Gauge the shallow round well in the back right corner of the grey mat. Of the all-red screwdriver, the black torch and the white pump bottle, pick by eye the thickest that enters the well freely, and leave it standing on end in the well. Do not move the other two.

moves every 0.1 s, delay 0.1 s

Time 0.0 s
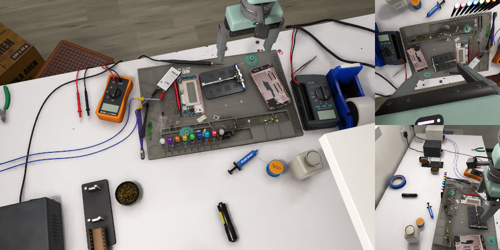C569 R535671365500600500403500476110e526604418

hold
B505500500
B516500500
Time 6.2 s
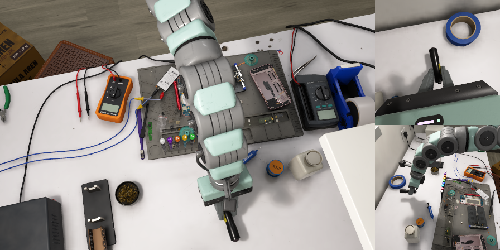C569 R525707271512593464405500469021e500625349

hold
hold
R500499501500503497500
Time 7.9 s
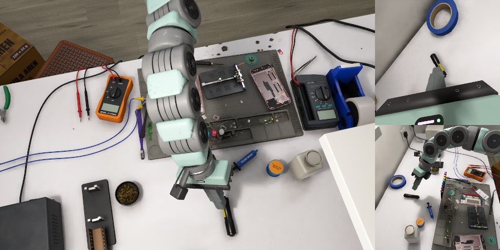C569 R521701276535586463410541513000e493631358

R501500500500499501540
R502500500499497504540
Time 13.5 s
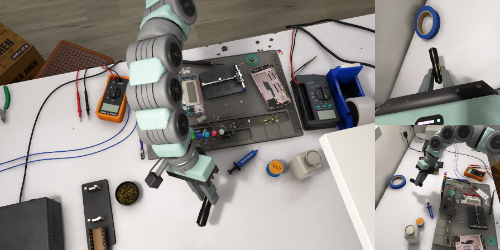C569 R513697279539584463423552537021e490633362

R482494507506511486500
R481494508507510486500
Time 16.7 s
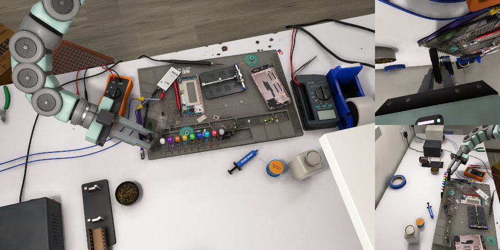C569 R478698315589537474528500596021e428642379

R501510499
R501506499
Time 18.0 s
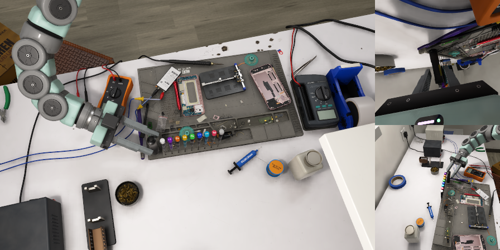C569 R479702315589537474528500596038e426643378

R491496503
R482493506500500500540
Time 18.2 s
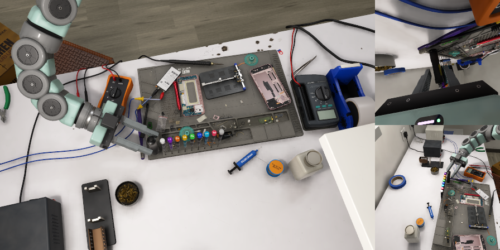C569 R478702315589537474528500596038e426643378

R474486508500500500540e482489508
R471480508500500500540e466477508
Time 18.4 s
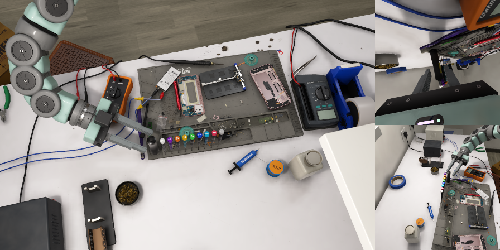C569 R474700317589538474528500596039e424642379

R470476509500500500540e461471509
R474475511501499500540
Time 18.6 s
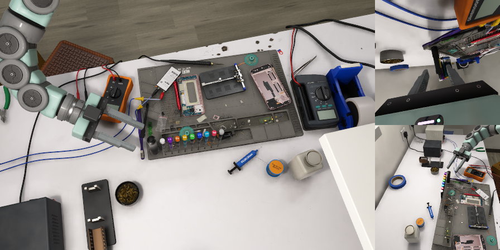C569 R467695318589538473529500596056e417638381

R482479508500500500540
R488485504500500499540
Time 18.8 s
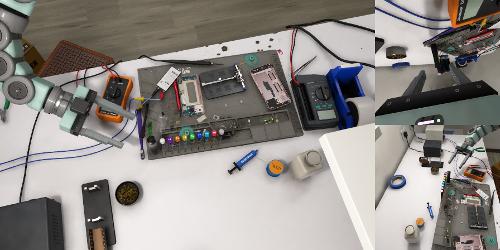C569 R462690320588538473529500596074e410631383

R494491503
hold
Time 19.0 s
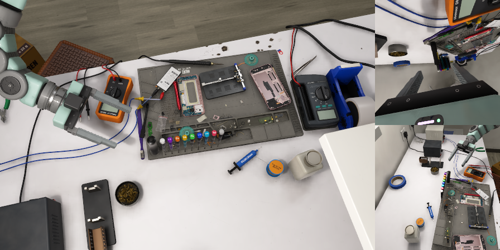C569 R460687321589538473529500596092e407628384

hold
hold
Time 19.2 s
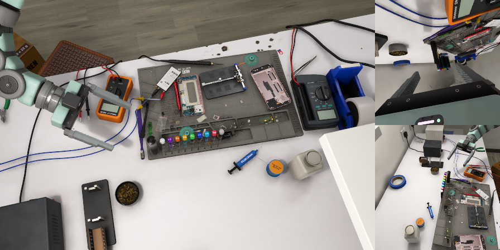C569 R459687321589537473529500596109e407628384

hold
hold
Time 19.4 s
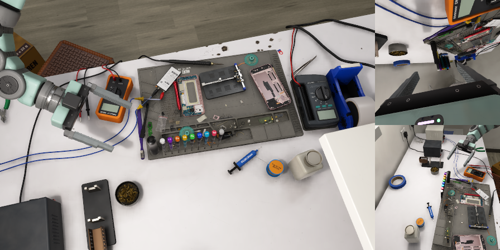C569 R460687321589537473529500596110e407628384

hold
hold
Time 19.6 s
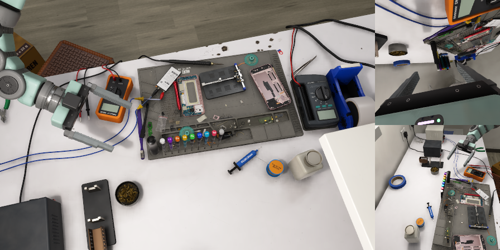C569 R460687321589537473529500596110e407628384

hold
hold
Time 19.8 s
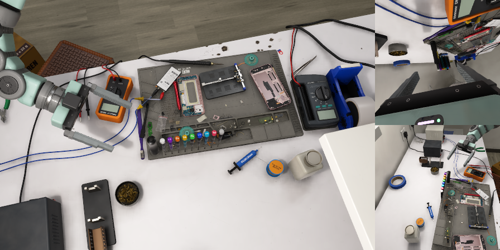C569 R460687321589537473529500596110e407628384

hold
hold
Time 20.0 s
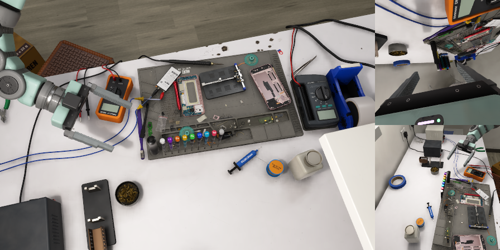C569 R460687321589537473529500596110e407628384

done
